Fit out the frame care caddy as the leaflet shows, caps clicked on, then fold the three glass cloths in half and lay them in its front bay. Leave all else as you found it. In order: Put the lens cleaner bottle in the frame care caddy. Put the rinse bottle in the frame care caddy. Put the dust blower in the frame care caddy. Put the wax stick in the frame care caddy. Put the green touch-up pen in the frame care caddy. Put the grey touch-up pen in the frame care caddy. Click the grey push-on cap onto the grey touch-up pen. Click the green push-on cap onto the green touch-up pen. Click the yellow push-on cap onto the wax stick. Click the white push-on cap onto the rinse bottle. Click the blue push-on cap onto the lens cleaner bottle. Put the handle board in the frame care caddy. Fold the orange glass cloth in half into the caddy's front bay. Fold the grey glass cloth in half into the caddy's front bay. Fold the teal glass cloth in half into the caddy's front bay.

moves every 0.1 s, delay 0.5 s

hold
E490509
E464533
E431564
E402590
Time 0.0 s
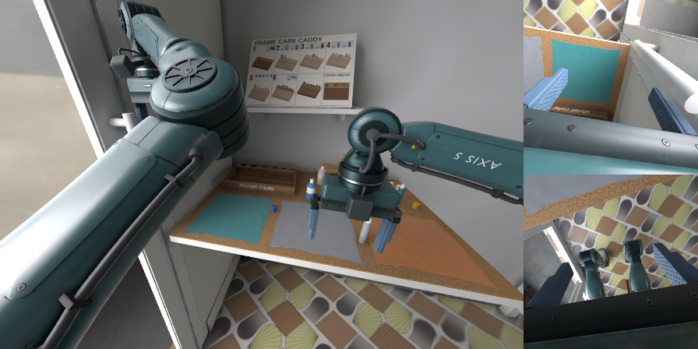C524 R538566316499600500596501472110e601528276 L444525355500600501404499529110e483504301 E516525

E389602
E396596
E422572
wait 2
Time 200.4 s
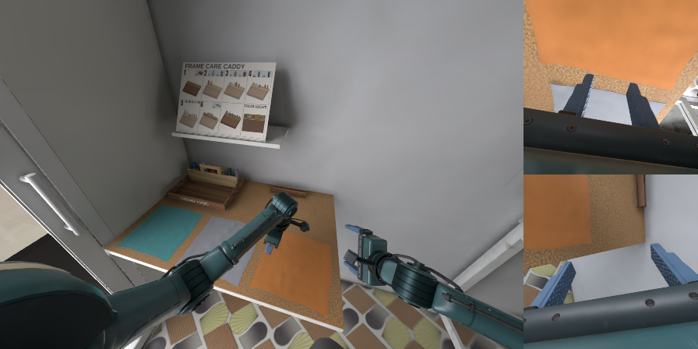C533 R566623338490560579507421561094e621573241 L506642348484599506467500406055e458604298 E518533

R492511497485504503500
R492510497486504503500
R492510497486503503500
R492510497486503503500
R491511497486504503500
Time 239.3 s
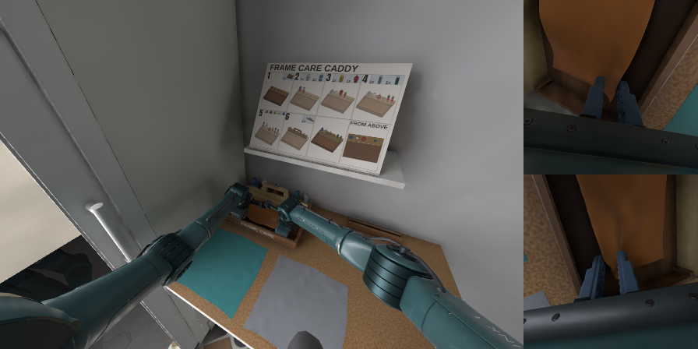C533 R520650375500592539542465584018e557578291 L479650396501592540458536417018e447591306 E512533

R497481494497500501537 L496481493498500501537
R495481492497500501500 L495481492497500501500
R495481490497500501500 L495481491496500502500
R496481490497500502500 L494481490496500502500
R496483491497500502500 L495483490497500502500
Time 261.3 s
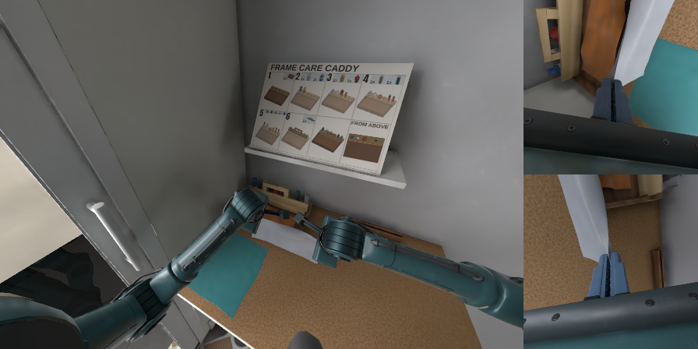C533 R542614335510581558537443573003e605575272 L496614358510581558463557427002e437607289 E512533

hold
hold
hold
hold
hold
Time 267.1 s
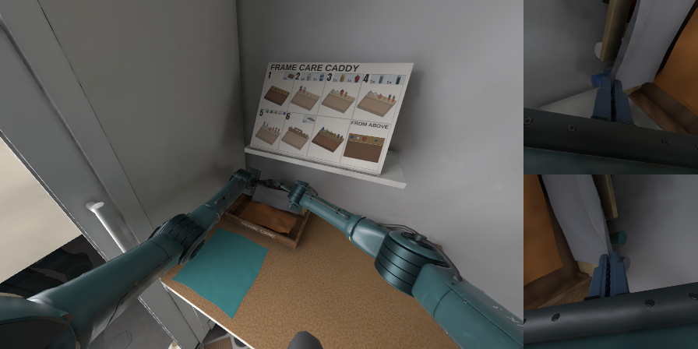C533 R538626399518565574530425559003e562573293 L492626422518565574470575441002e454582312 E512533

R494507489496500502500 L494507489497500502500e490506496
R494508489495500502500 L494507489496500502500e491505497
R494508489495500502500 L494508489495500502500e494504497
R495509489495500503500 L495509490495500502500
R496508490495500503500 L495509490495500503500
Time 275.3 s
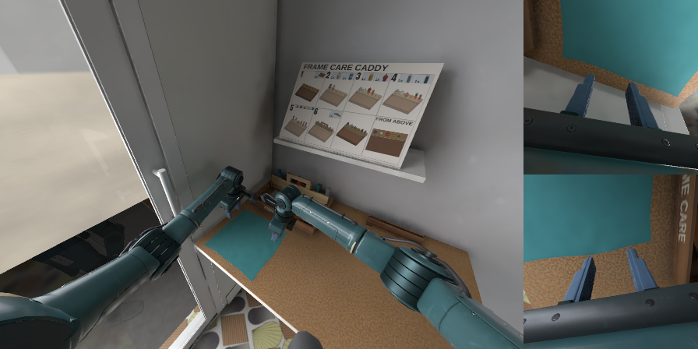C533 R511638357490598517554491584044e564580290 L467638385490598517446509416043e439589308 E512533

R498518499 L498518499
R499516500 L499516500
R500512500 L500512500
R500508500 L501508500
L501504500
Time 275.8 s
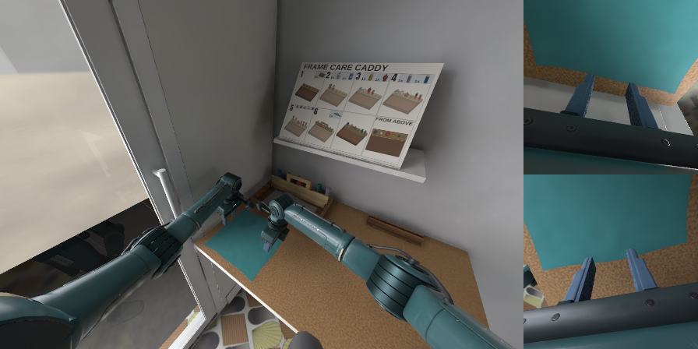C533 R505647353486599510558500582044e558583288 L463647382486599510442500418043e441589308 E512533

hold
hold
hold
hold
hold
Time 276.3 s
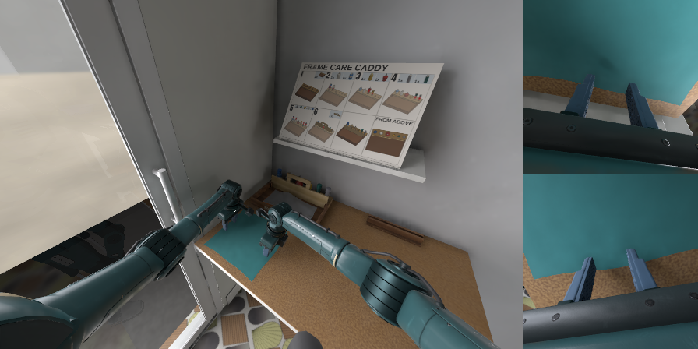C533 R505653353486599510557500582044e556585287 L463653382486599510442500418043e443589308 E512533

R500500501
hold
R500500501
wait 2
L500501500
R500503500 L500503500
R500506499 L500506500
R499508499 L500507500
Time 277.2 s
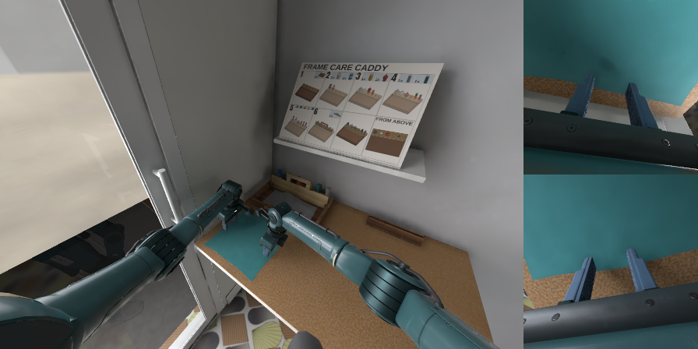C533 R505653353486599510558500582044e556585287 L463653382486599510442500418043e443589308 E512533

R499507499 L500507500
R499505499 L500505500
R500505499 L500505500
L500505500
hold
R500504500
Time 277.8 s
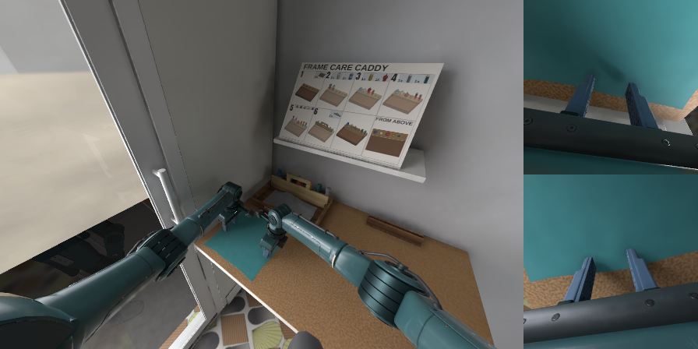C533 R505656353486599510558500582044e554585287 L463656382486599510442500418043e444589308 E512533

hold
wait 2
L500504500
R500503499
hold
hold
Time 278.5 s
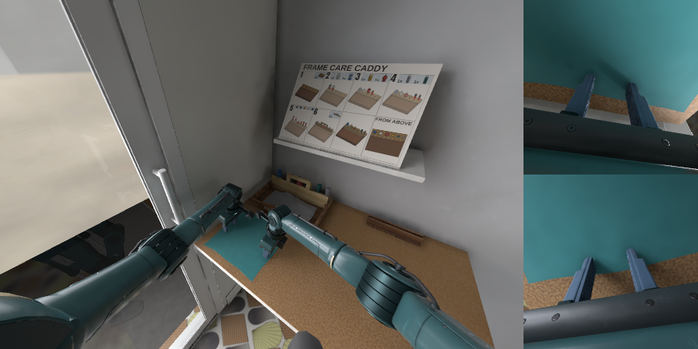C533 R505656353486598510557500582044e554585287 L463657383486598510442500418043e444589308 E512533

R500504500
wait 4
R500503499
R500503499499500501500
hold
hold
R499504499
hold
hold
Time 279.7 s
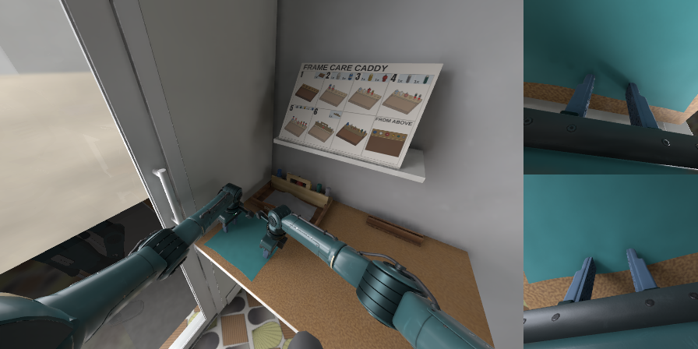C533 R505656353485598510557500582043e554585287 L463656382486598510442500418043e444589308 E512533

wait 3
R500503499499500500494 L500505500500500500494
hold
L500504500
R500504500
R500504500500500500494 L499504500500500500494
R500503500
hold
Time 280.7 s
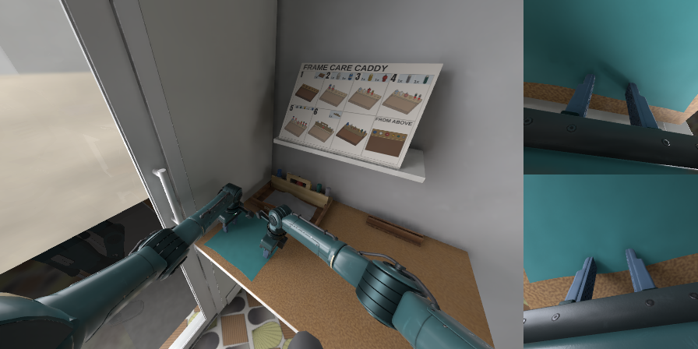C533 R505656353485598509557501582038e554585287 L463657383486598510442500418038e444589308 E512533

L500505500
R500504500499501500495 L500505500500499500495
hold
R500504500500500500500 L500504500
hold
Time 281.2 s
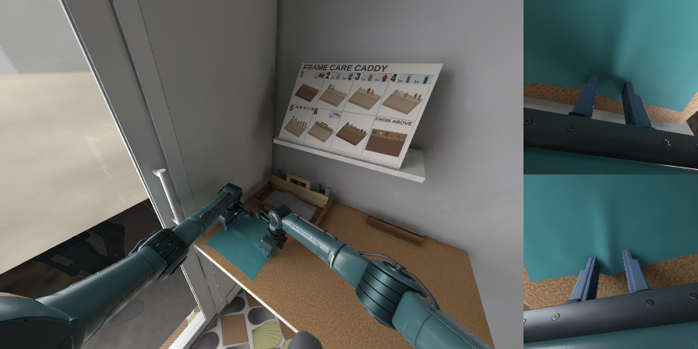C533 R505656353485598509557501582033e554585287 L463656383486598510442500419033e444589308 E512533

R500503500500500500494 L499504500500500500494
hold
hold
R501504500
R501504500499500500495 L500505500500500500494
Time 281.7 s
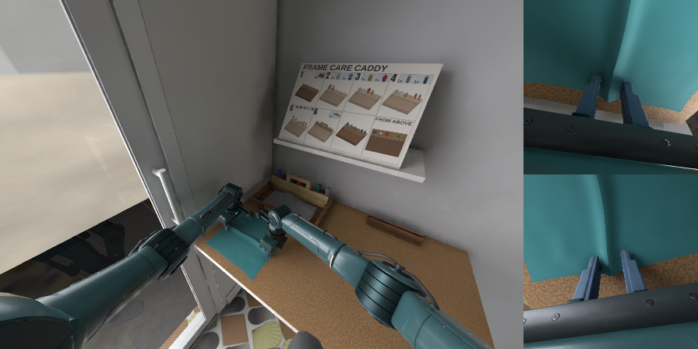C533 R504656353485598509558501582028e554585287 L463656383486598510443500418028e444589308 E512533

hold
hold
L500504500
R501503500500500500491 L500504500499500500491
R501504500500500500491 L500504499499500500491
R500504500500500500495 L499504499500500500500
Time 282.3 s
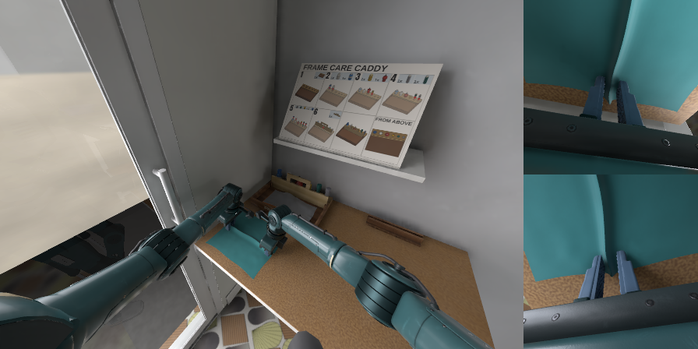C533 R505656353485599509557501582019e554585288 L463657383486598510442500418018e444589308 E512533

R500504500500500500495 L499504499500500500495
R501503500500500500495 L499505499
hold
hold
R501504501
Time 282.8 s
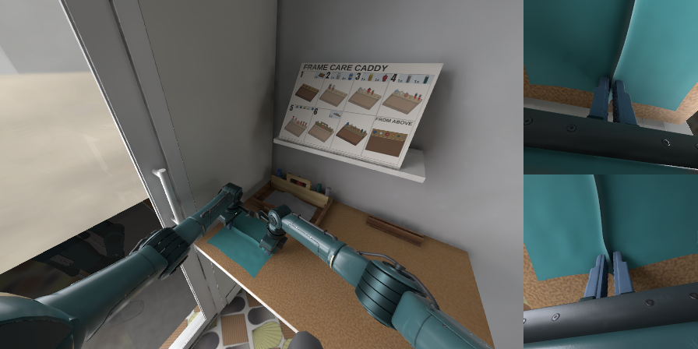C533 R504656353485598509557501582010e554585287 L463656383486598510442500418008e444589308 E512533

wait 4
R502503501
hold
hold
R501504501 L499504499
hold
hold
R502503501 L499505499
hold
hold
R501504501
hold
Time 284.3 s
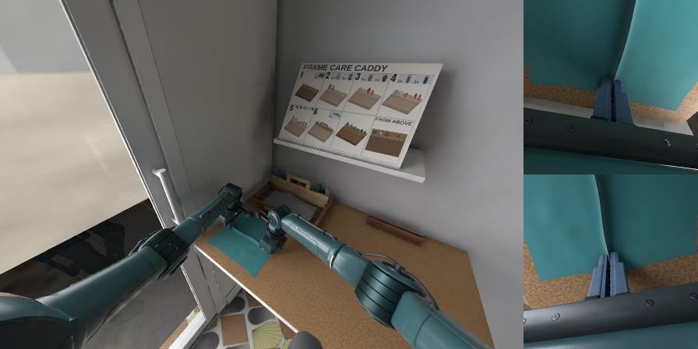C533 R504656353485598509557501582003e554585287 L463657383486598510442500418002e444589308 E512533

hold
hold
hold
R502503501
hold
hold
R501504501
hold
hold
hold
R502503501
hold
hold
R501504501
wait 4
R502503501
hold
hold
R501504501
L499504499
hold
L499505499
R502503501
hold
hold
R501504501
hold
hold
R502500501 L500501499500500500500
R502495501502501499500 L500495499501500499500
R502487500504501498500 L501487499503500498500
R502481499504500497500 L502481498504500497500
R503479500504500496500 L502479499504500497500
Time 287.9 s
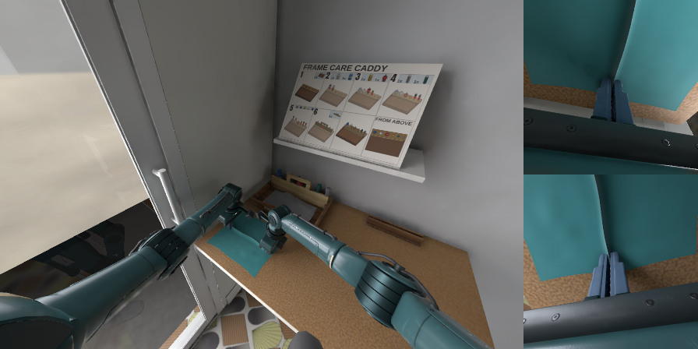C533 R504656353485598509557501582003e554585287 L463657383486598510442500418002e444589308 E512533

R502480500504500496500 L501480500504500497500
R502481500505500497500 L502480500504500497500
R502480500505500497500 L502480499504500497500
R502480500504500497500 L502479499504500497500
R501480500504500497500 L502480499504500497500
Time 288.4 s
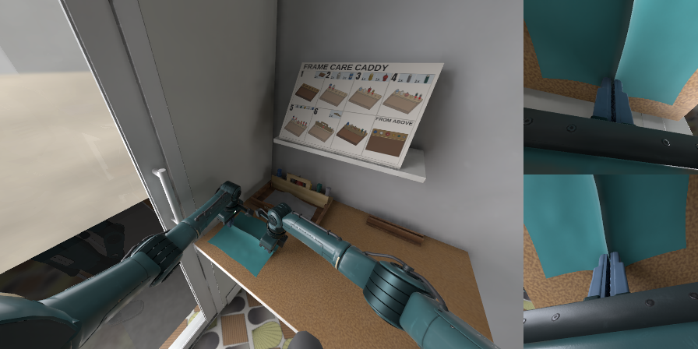C533 R505650353489598514558495582003e559585287 L464650382489598515442506419002e438593305 E512533

R503480500504500497500 L502480499504500497500
R503481500504500497500 L503480500505500497500
R504481500504500497500 L504481500505500497500
R506482500505500496500 L506483500504500497500
R509484501506499496500 L508483499505499496500
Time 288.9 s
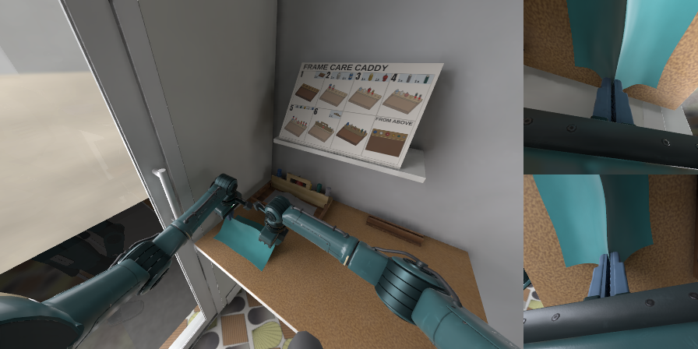C533 R506639353495597523557484581003e564583288 L465639382495597523443515419002e433595303 E512533

R511485501507498495500 L510484498507498495500
R514486501507498495500e515492501 L512485498508497495500e495505494
R515487501507498495500 L513486498508497495500
R517487502507497495500 L514487498508498495500
R517487502508497495500 L515487498508498495500
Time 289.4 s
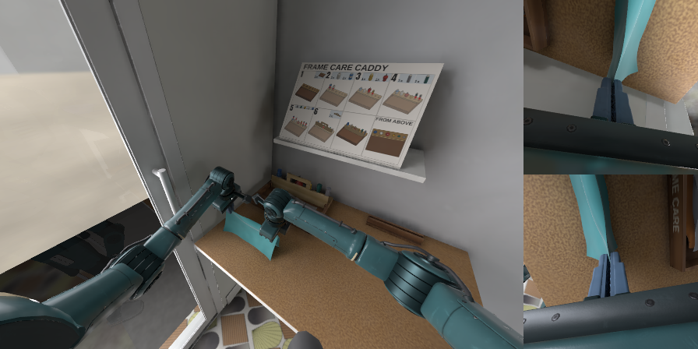C533 R509628353501595531556474579003e568580289 L467629381500595531444526421002e431596301 E512533

R517487502508497495500 L516487498508497495500
R517488502507498495500 L515488498508497495500
R515489501506498495500 L513489498507498495500
R512490501506498496500 L511491499506499496500
R509493501505498497500 L508494499504499497500
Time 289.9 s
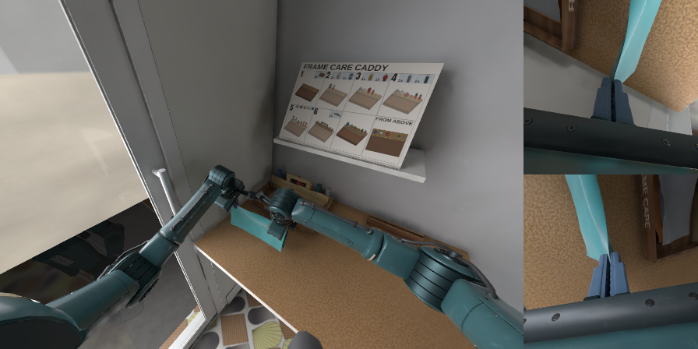C533 R517620354507589545549458576003e577577288 L474621380507589545451542424002e430599298 E512533

R507496501 L505496499503499498500
R503498501501500499500 L503498500
hold
hold
hold
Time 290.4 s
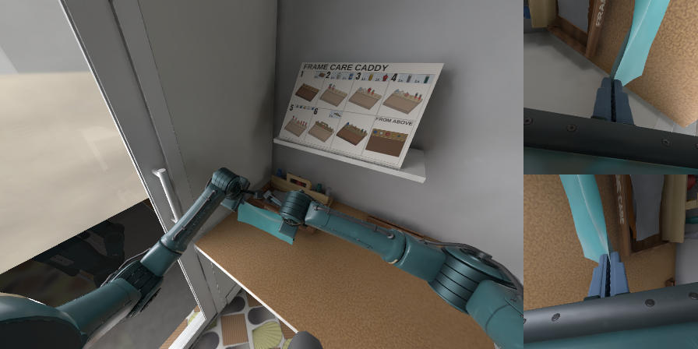C533 R525614354512582556542444572003e584575287 L481615379512582556458555428002e432601295 E512533

hold
hold
hold
hold
hold
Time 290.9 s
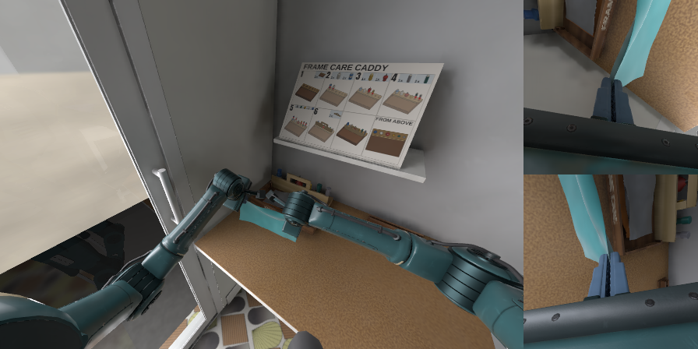C533 R526614355513581557541443571003e585574287 L482614379513581557459557429002e432602295 E512533

hold
hold
hold
B501500499
B510502490
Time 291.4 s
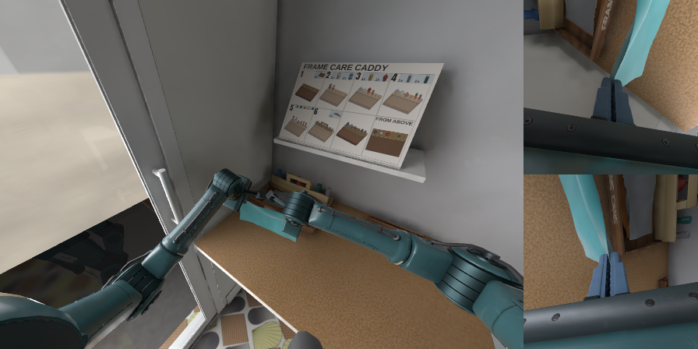C533 R526614355513581557541443571003e585574287 L482614379513581557459557429002e432602295 E512533

B525506476
B539509462
B544510456
B541509459
B528506472
B511503489
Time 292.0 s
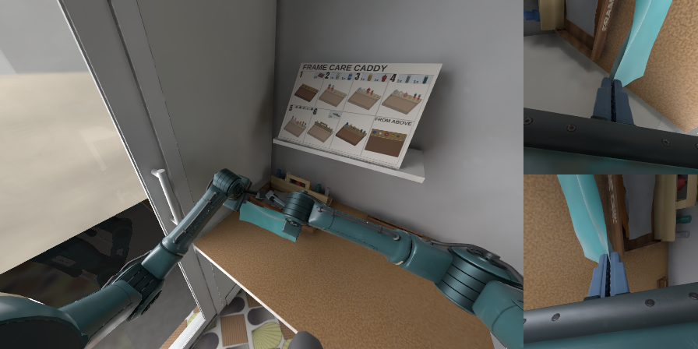C533 R526613355513581558541443571003e585575289 L482613380513581558459558429002e433602299 E512533

hold
hold
hold
R501501501
hold
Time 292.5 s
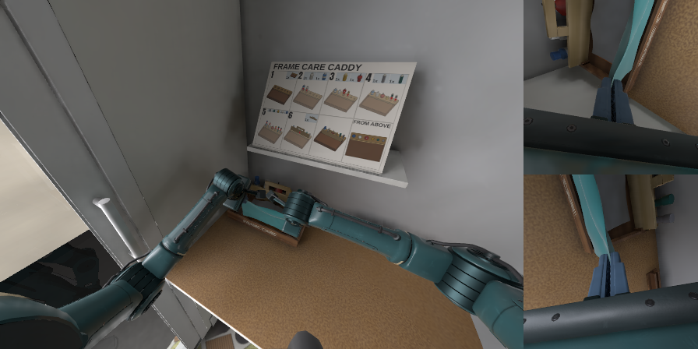C533 R526614354513581557541443571003e584574286 L482614379512581557459557428002e432602294 E512533

hold
hold
hold
hold
hold
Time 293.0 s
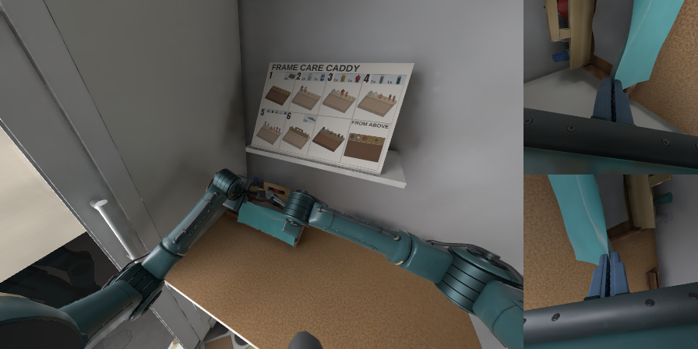C533 R526614355513581557541443571003e585574286 L482614379513581557459557429002e432602295 E512533

hold
hold
hold
hold
hold
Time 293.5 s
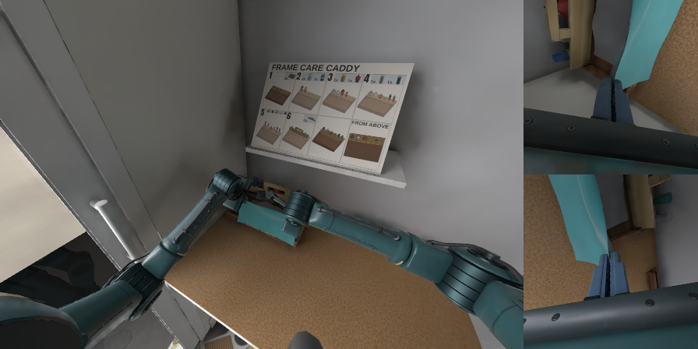C533 R526614355513581557541443571003e585574287 L482614379513581557459557429002e432602295 E512533

hold
hold
hold
hold
hold
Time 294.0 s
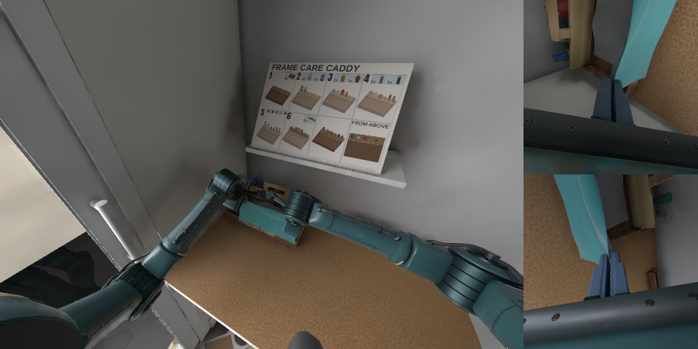C533 R526614355513581557541443571003e585574287 L482614379513581557459557429002e432602295 E512533

hold
hold
hold
hold
hold
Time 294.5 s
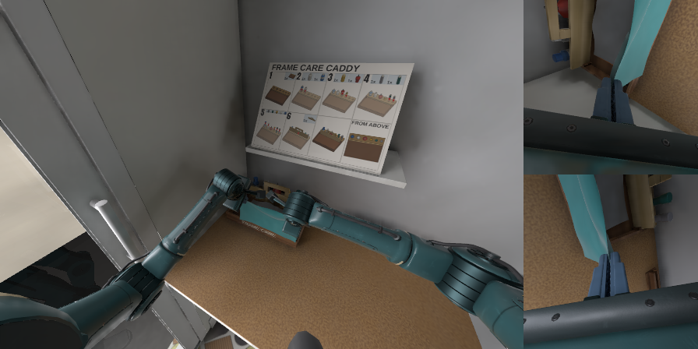C533 R526614355513581557541443571003e585574287 L482614379513581557459557429002e432602295 E512533

hold
hold
hold
hold
hold
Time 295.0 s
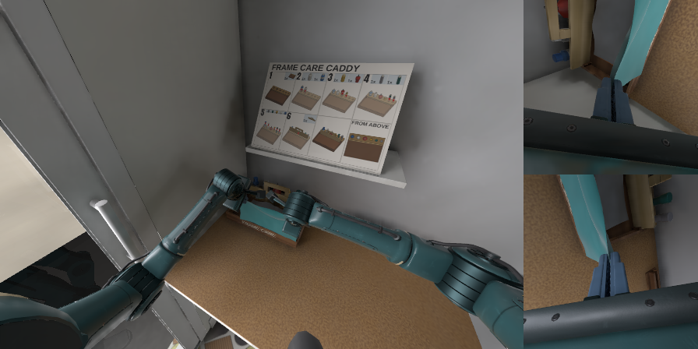C533 R526614355513581557541443571003e585574287 L482614379513581557459557429002e432602295 E512533

hold
hold
hold
hold
hold
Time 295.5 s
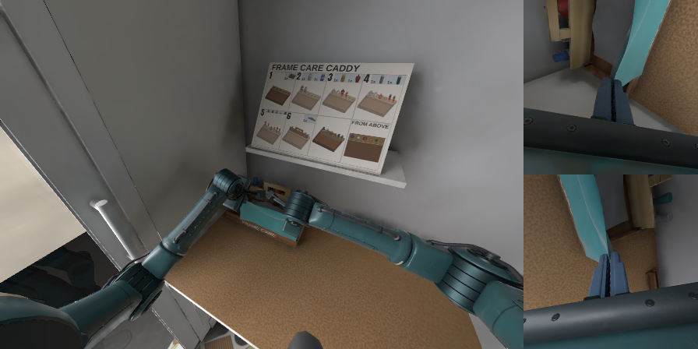C533 R526614355513581557541443571003e585574287 L482614379513581557459557429002e432602295 E512533

hold
hold
hold
hold
R499500506501500499500 L499500505501500499500
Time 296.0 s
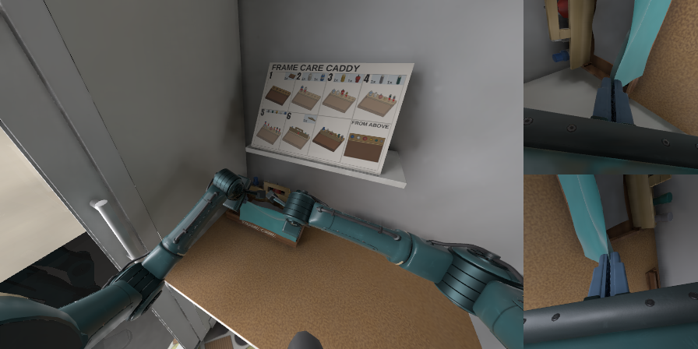C533 R526614355513581557541443571003e585574287 L482614379513581557459557429002e432602295 E512533

R499500512503499499500 L498499511503499499500
R497499519504498498500 L496499517504499498500
R497499524505498497500 L496499522505499497500
R498499526506498497500 L496499524506498497500
R499499526506498498500 L497499524506498497500
R501500525505498498500 L500500523505499497500
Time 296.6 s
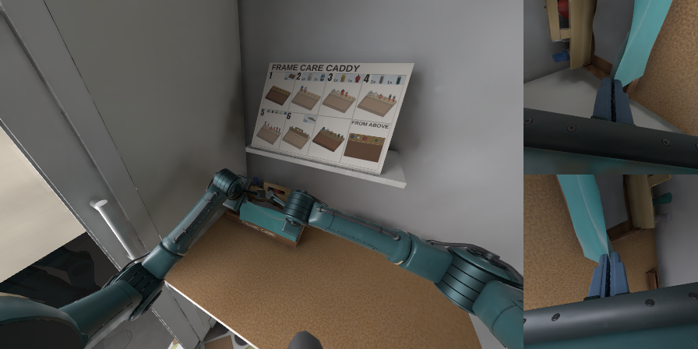C533 R526614356514580558540442571003e584574287 L482614381513580558460558429002e432601295 E512533

R503501524504499498500 L502501523505499498500
R506503523504500498500 L506502523504499498500
R508503523503499498500 L509503522503500498500
R510503522503499498500 L510503522503500499500
R511503522503500499500 L511504522503500499500
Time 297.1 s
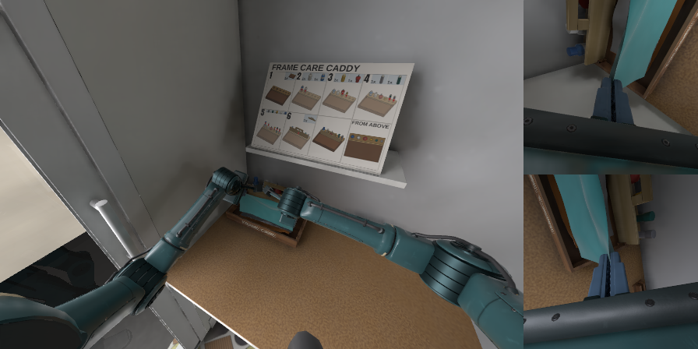C533 R525613369515574566535434566003e578573290 L480614393515574566465566434002e434600298 E512533

R511504522503500499500 L511504522503500499500
R512504522503500499500 L512504522503500498500
R513504523503500499500 L512504524503500498500
R512504524503500499500 L512505524503500499500
R512506523503500498500 L512506522503500499500
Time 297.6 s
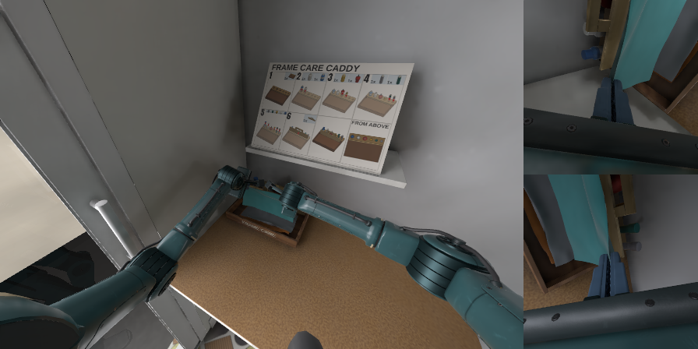C533 R529615382517569570532429562003e574572291 L484615405517569570468571438002e441595303 E512533

R510508520503500498500 L510508520502500499500
R507509513 L507509514
R504510506500500501500 L504509507
R502509502499500501500 L501509502
R500508501 L500508501499500500500
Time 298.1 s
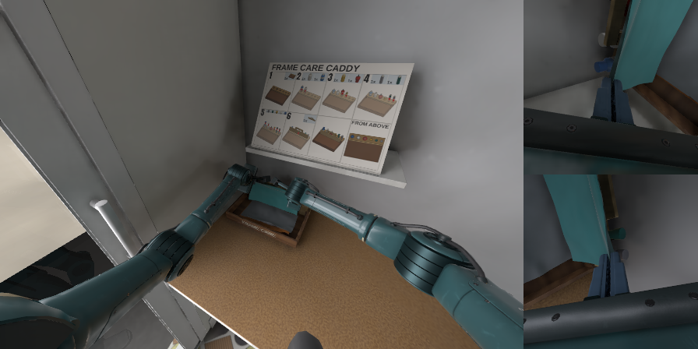C533 R536618395519565573531425559003e567571293 L491618418518565574470575441002e451586309 E512533

R499507500 L500507500
R499507498499500500500 L499507498499500501500
R498507496498500501500 L498507495499500501500
R497508493498500501500 L497507493498500501500
R495507490498500501500e507501499 L494507490497500501500
